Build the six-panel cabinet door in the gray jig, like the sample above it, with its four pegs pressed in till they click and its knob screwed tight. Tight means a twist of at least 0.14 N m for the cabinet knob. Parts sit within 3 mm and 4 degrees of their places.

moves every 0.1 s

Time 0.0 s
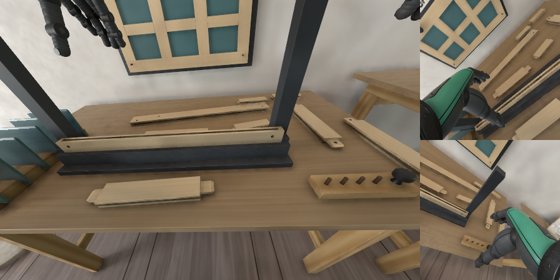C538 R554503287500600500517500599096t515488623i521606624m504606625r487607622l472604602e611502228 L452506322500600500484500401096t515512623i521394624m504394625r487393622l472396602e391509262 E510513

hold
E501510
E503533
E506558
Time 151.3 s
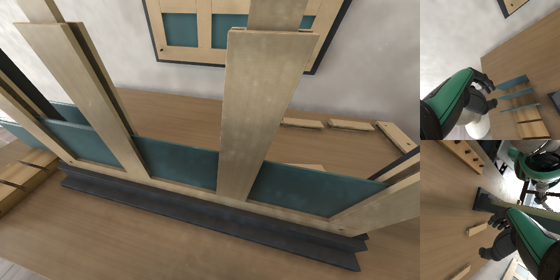C545 R599554281481571568420529447060t515509624i521585626m504585625r487585622l472587609e620572208 L376523331497600491496490401018t515470624i524437625m507437626r490460566l479461560e385534257 E500524

B512496509
B506498505
hold
hold
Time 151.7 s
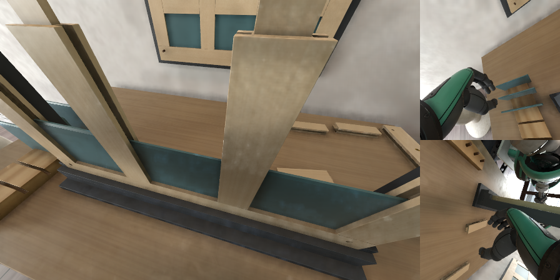C545 R599554281481571568420529447060t515509624i521585626m504585625r487585622l472587609e620572210 L376523332497600491496491401018t515470624i524437625m507437626r490460566l479461560e386534257 E500524

hold
hold
R505494499497497498500e508483496
R509490499494493495500e516465494
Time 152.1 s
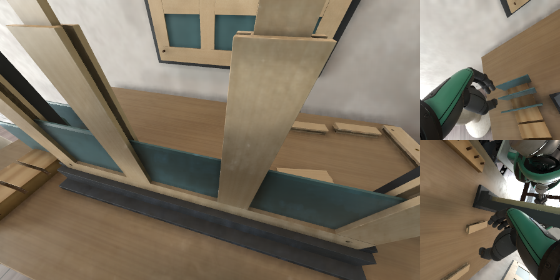C545 R600553280481572566421529446060t515509624i521585626m504585625r487585622l472587609e621569209 L376524332497600491496490401018t515470624i524437625m507437626r490460566l479461560e385534257 E500524

R504499505491488492500e517457499
R496514512488484489500e514459507
R485530518488484488500e510463513
R477541521489485488500
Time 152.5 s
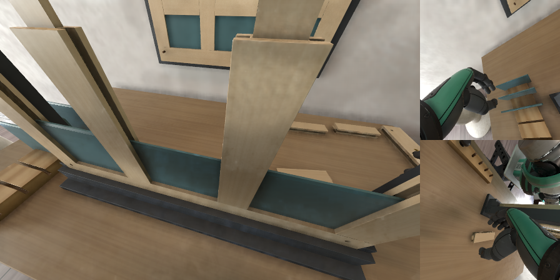C545 R597562286480586547442528424060t515509624i521585626m504585625r487585622l472587609e628552211 L376524332497600491496491401018t515470624i524437625m507437626r490460566l479461560e385534257 E500524

R471543521489486488500
R466538522490485488500
R461526523490483486500e492436552
R457514522490481485500e478436564
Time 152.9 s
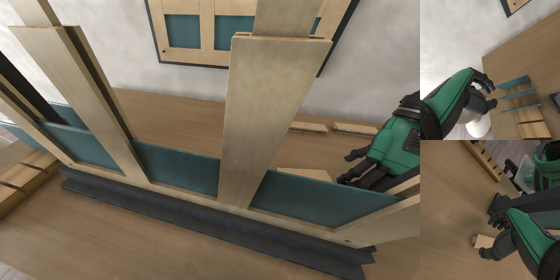C545 R582577295491596527469523408060t515509624i521585626m504585625r487585622l472587609e627528228 L376523332497600491496491401018t515470624i524437625m507437626r490460566l479461560e385534257 E500524

R455511521491481486500
R458511518493482487500
R472513510495488492500
R488512504498495497500
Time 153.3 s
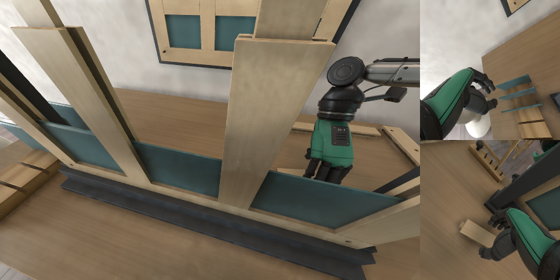C545 R568583301502599516493516402060t515509624i521585626m504585625r487585622l472587609e613511253 L376524332497600491496490401018t515470624i524437625m507437626r490460566l479461560e386534257 E500524

R498507500
R501502499
L500499499
hold
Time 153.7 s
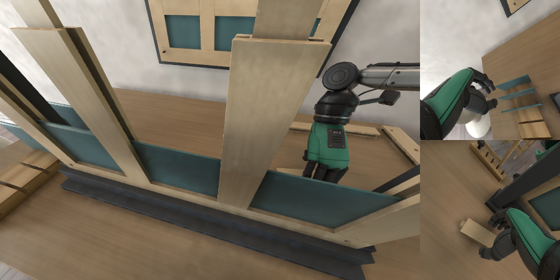C545 R568584301501599516493516402060t515509624i521585626m504585625r487585622l472587609e612511254 L376524332497600491496491401018t515470624i524437625m507437626r490460566l479461560e385534257 E500524

hold
hold
R500506500501500500500
R500513501t500503500i500498500m500497500r500497500l500497500
R500516501501499500500t500505500i500496500m500495500r500495500l500495500
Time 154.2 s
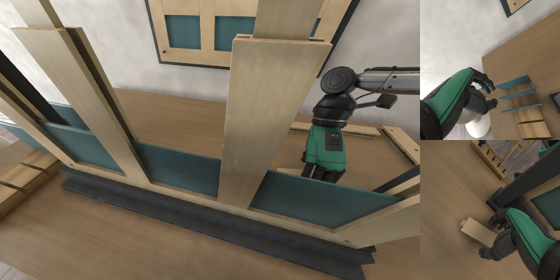C545 R568587301501599517493517402059t515510624i521584626m504584625r487585622l472586609e612512255 L376524332497600491496491401018t515470624i524437625m507437626r490460566l479461560e385534257 E500524

R500515501t500505500i500496500m500495500r500495500l500495500
R499509500t500505500i500495500m500495500r500495500l500495500
Rt500504500i500495500m500495500r500495500l500495500
Rt500504500i500495500m500495500r500495500l500495500
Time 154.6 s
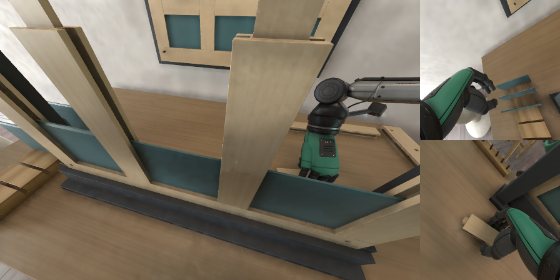C545 R568591301501598517494517402047t515516624i521578626m504577626r487578622l473579609e612513256 L376524332497600491496491401018t515470624i524437625m507437626r490460566l479461560e385534257 E500524

Rt500504500i500494500m500495500r500495500l500495500
Rt500504500i500494500m500495500r500494500l500495500
Rt499504500i500494500m500494500r500494500l500495500
Rt499499500i500494500m500494500r500494500l500495500
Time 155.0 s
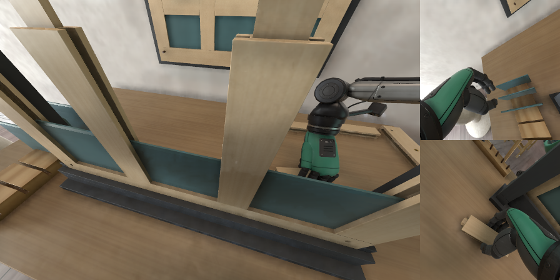C545 R568591301501598518494518402038t515519624i521572626m504572626r487572622l472572609e612513255 L376524332497600491496491401018t515470624i524437625m507437626r490460566l479461560e385534257 E500524

Rt500507499i500496499m500498499r500498499l500496500
R500499499t502524494i500490497m500496498r500497499
R500492499t503538488i499484495m500494497r500496499
R500484500t503539486i499481494m500491497
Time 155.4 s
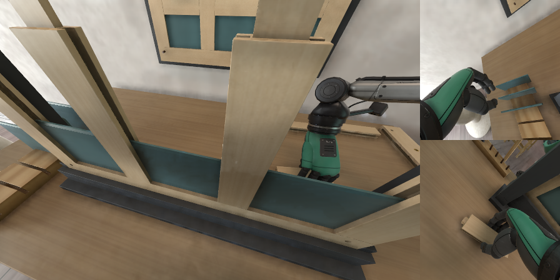C545 R568590301501598518494518402034t516522624i521570625m504571625r487570622l472568609e612513255 L376524332497600491496490401018t515470624i524437625m507437626r490460566l479461560e385534257 E500524

R500477500t503538486i499478493m500488496r501494498l500498500
R501472499i500477493
R504471499500502501500l500498500
R510474499500506504500t502538485
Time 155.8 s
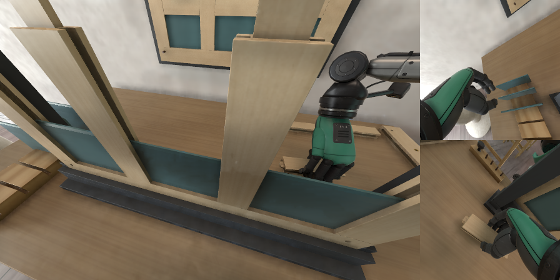C545 R568579301501598518492518402033t517522624i521570625m504570625r488570621l472567609e613510252 L376524332497600491496491401018t515470624i524437625m507437626r490460566l479461560e385534257 E500524

R521483499500512508500
R530490498500517512500
R535492495500521516500
R535490492501523520500
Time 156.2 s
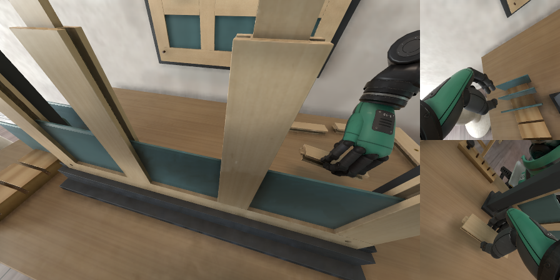C545 R578573300490598519471515406033t517522624i521570625m504570625r488570621l472566609e622518239 L376524332497600491496490401018t515470624i524437625m507437626r490460566l479461560e385534257 E500524

R531487488502522522500t501538485r500495499
R525485484503521522500
R522484483503521523500
R523484483503520524500
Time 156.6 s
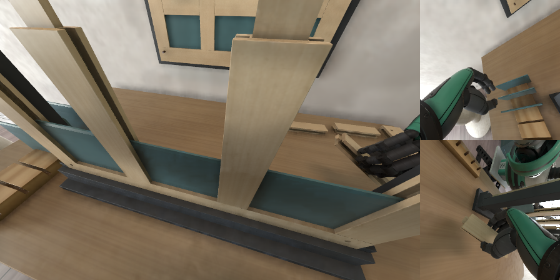C545 R591566294464588532435501424033t517522624i521570625m504570625r487570622l472566609e629538220 L376524332497600491496491401018t515470624i524437625m507437626r490460566l479461560e385534257 E500524

R528483485504520524500
R533482489503519524500
R541481494502519524500t500538485
R547481499502518523500e496514491
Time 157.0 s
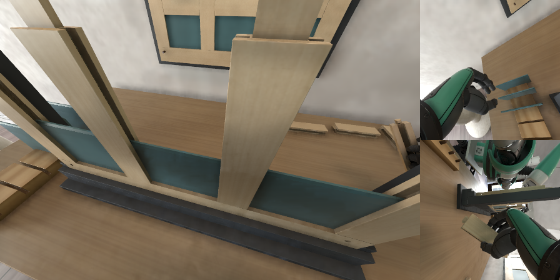C545 R605557290447569550419476446033t517522624i521570625m504570625r487570622l472566609e626555209 L376524332497600491496491401018t515470624i524437625m507437626r490460566l479461560e385534257 E500524

R549482503502516522500e499503497
R547484505502515520500e501499503
R534488505502511514500e501498504
R519493503501506507500
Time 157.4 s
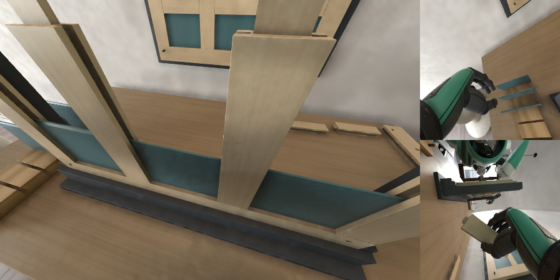C545 R624550292441550564420454463033t516522624i521570625m504570625r487570622l472566609e626556208 L376523331497600491496491401018t515470624i524437625m507437626r490460566l479461560e385534257 E500524

R508497502
R502499501500501500500
hold
hold
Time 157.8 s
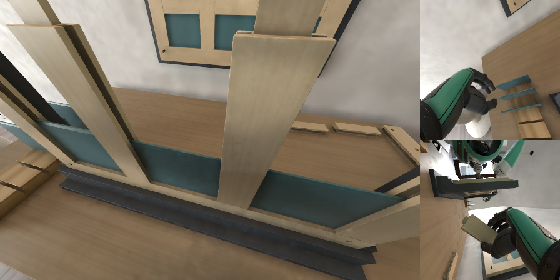C545 R626549292442549565420452464033t516522624i521570625m504570625r487570622l472566609e626555209 L376523331497600491496491401018t515470624i524437625m507437626r490460566l479461560e385534257 E500524

R500499500
hold
B499501500
B496505498
B492511495
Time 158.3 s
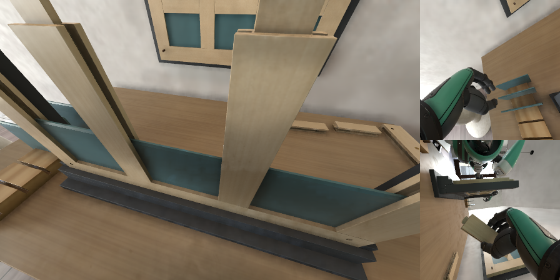C545 R626549292442549565420452465033t516522624i521570625m504570625r487570622l472566609e627555209 L376523331497599490496490401018t515470624i524437625m507437626r490460566l479461560e385534257 E500524

B487517492
Rt500538485i499478493 B483522490
B479527488
B476531486
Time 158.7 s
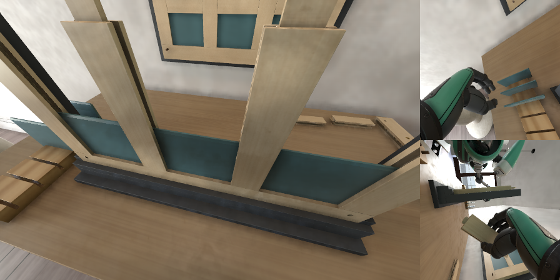C545 R626549292442549565420452464033t515522624i521570625m504570625r487570622l472566609e628555211 L376523331497599491496490401018t515470624i524437625m507437626r490460566l479461560e386534258 E500524

B473535484
B470539482
B467543480
B466545479
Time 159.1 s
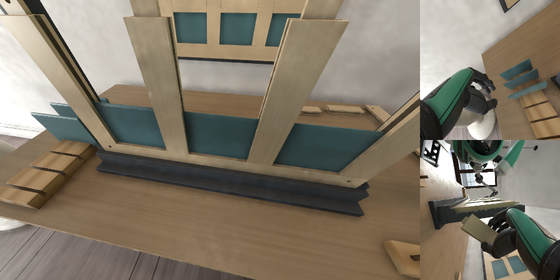C545 R626549292442549565420452464033t515522624i521570625m504570625r487570622l472566609e629555212 L376523331497600491496490401018t515470624i524437625m507437626r490460566l479461560e387534258 E500524

B465547479
B464548479
B463548478
B464547478
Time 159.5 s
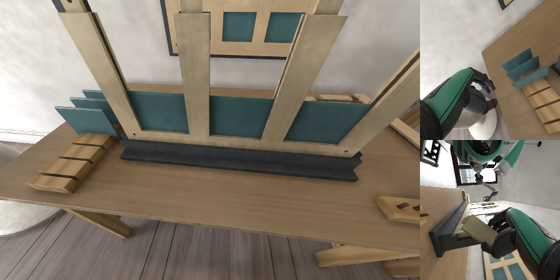C545 R626549292442549565420452464033t515522624i521570625m504570625r487570622l472566609e629555212 L376523331497600491496490401018t515470624i524437625m507437626r490460566l479461560e387534259 E500524

B465546479
B466545480
B468542481
B470539483
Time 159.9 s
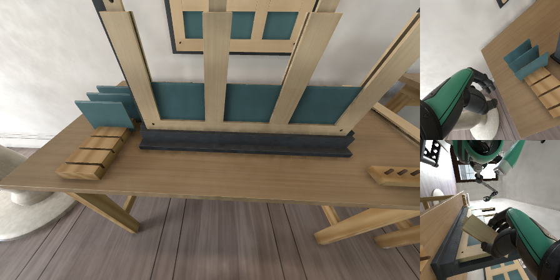C545 R626549292442549565420452464033t515522624i521570625m504570625r487570622l472566609e629555212 L376523331497600491496491401018t515470624i524437625m507437626r490460566l479461560e387534259 E500524

B473535485
B477530486
B481525488
B484521490
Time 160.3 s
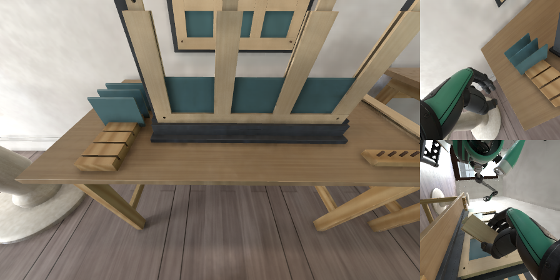C545 R626549292442549565420452464033t515522624i521570625m504570625r487570622l472566609e628555211 L376523331497600491496491401018t515470624i524437625m507437626r490460566l479461560e386534258 E500524

B488515493
B492509496
hold
hold
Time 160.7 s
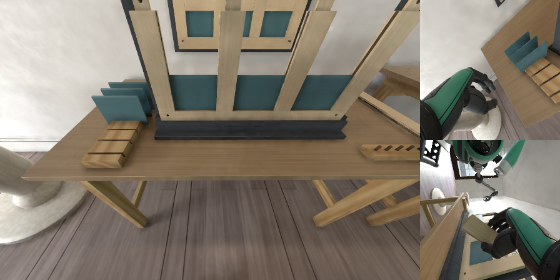C545 R626549292442549565420452464033t515522624i521570625m504570625r487570622l472566609e627555209 L376523331497600491496491401018t515470624i524437625m507437626r490460566l479461560e386534258 E500524

hold
hold
hold
hold
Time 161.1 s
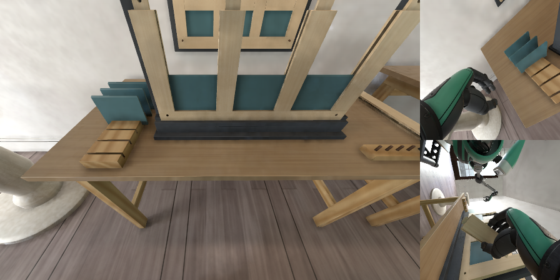C545 R626549292442549565420452464033t515522624i521570625m504570625r487570622l472566609e627555209 L376523331497600491496491401018t515470624i524437625m507437626r490460566l479461560e386534258 E500524

hold
hold
R494494505501503503500
R486488512502506506500
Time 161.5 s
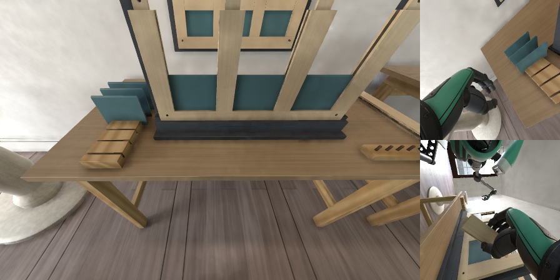C545 R624547294443547567420450466033t515522624i521570625m504570625r487570622l472566609e626556209 L376523331497600491496491401018t515470624i524437625m507437626r490460566l479461560e385534257 E500524

R480484518503509509500e493522498
R476481522503512511500e488534502
R473479524504513513500e484539507
R471477524505513513500e481540511
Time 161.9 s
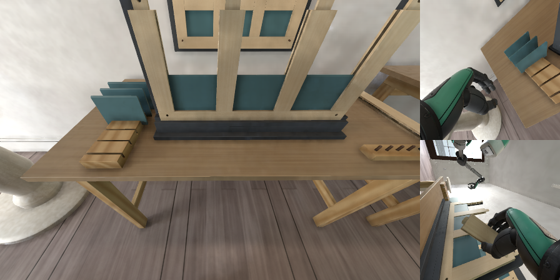C545 R613539305449534579424439477033t515522624i521570625m504570625r487570622l472566609e622568210 L376523331497600491496491401018t515470624i524437625m507437626r490460566l479461560e385534257 E500524

R471475524505513513500e479538515
R470474524504512514500e481530512
R468472524504512515500e486520506
R468472523505512515500e490514504
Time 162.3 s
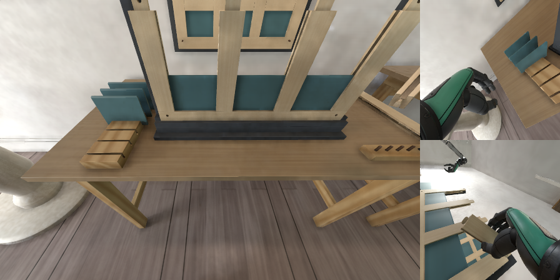C545 R602528315457522588433427486033t515522624i521570625m504570625r487570622l472566609e615580214 L376523332497600491496491401018t515470624i524437625m507437626r490460566l479461560e385534257 E500524

R467470522505511515500
R465468522505510515500
R464467520504509514500
R464465517504507514500
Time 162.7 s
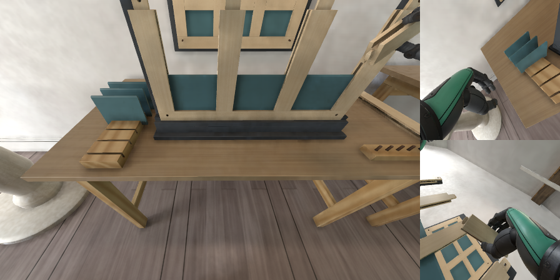C545 R586512326469507595450414490033t515522624i521570625m504570625r487570622l472566609e614582218 L376523331497600491496490401018t515470624i524437625m507437626r490460566l479461560e385534257 E500524

R464464515505505514500e508487516
R464463513504504514500e511480519
R462464512503503513500e513474522
R460465510503502513500e512469526
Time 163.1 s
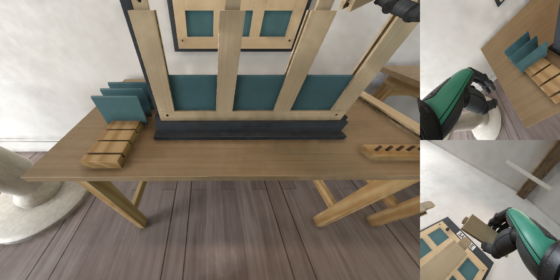C545 R570496332473496596468406487033t515522624i521570625m504571625r487570622l472566609e618573226 L376523331497600491496491401018t515470624i524437625m507437626r490460566l479461560e385534257 E500524

R460471509502502511500e511465526
R461477509501503509500
R460480508501503508500
R459483509499503508500e490482540
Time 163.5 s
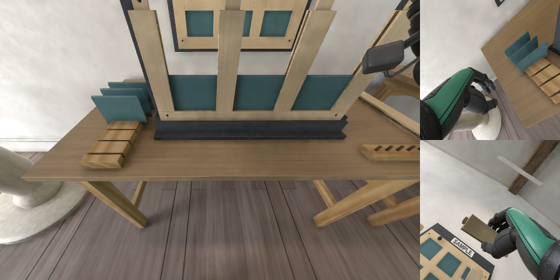C545 R553486336478491597481403487033t515522624i521570625m504571625r487570622l472566609e621558239 L376523331497600491496491401018t515470624i524437625m507437626r490460566l479461560e385534257 E500524

R455487510498504507500e479493548
R450491510496504506500e469499552
R446495510495504505500
R445498510495505504500
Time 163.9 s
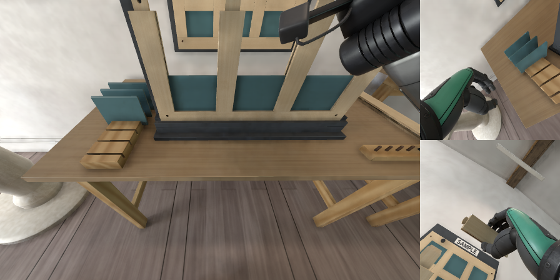C545 R532484341485495599490401494033t515522624i521570625m504571625r487570622l472566609e609557261 L376524332497600491496491401018t515470624i524437625m507437626r490460566l479461560e385534257 E500524

R445500510494505503500e448502546
R446502509493505503500e444502540
R446504509493505503500
R446504509493505503500
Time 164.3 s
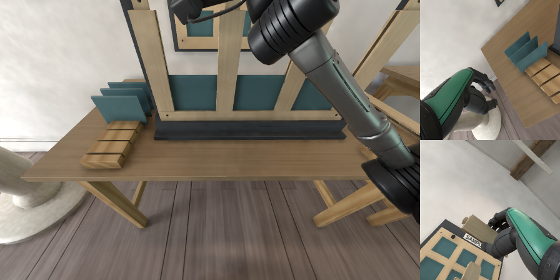C545 R509485346493505600495400504033t515522624i521570625m504571625r487570622l472566609e585556279 L376523331497600491496490401018t515470624i524437625m507437626r490460566l479461560e385534257 E500524

R448504509494505502500
R453505508494504502500
R461507506495503502500e463489509
R473512504497503501500e477493505
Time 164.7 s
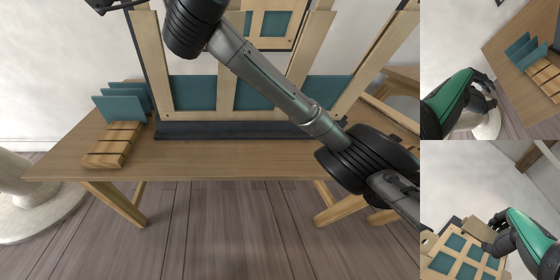C545 R490488349499513599499401513033t515522624i521570625m504571625r487570622l472566609e564553286 L376524332497600491496491401018t515470624i524437625m507437626r490460566l479461560e386534257 E500524

R484515502498502501500e487501501
R493514501
R499508500
R500504500
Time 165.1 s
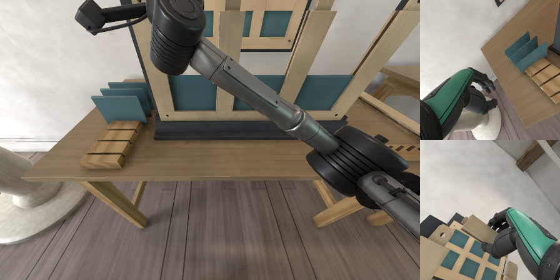C545 R488494350500514599500401514033t515522624i521570625m504571625r487570622l472566609e561554286 L376523332497600491496491401018t515470624i524437625m507437626r490460566l479461560e385534257 E500524

R500501500
hold
hold
hold
E501486
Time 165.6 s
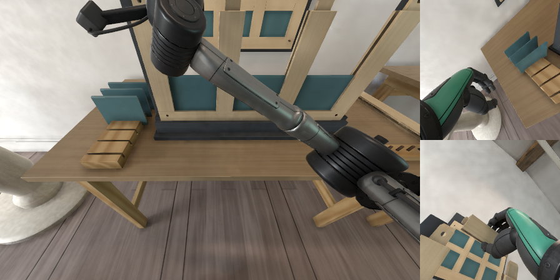C545 R487494350500514599500401514033t515522624i521570625m504571625r487570622l472566609e561554286 L376524332497600491496491401018t515470624i524437625m507437626r490460566l479461560e385534257 E500524

E501461
E500435
E500424
E500438
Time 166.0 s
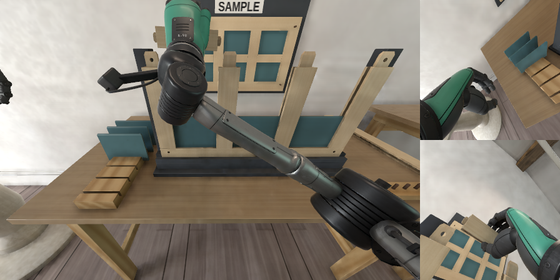C530 R487500349500514599500401514033t515522624i521570625m504571625r487570622l472566609e561560285 L375529330497600491496491401018t515470624i524437625m507437626r490460566l479461560e386540256 E500509

hold
hold
hold
hold
hold
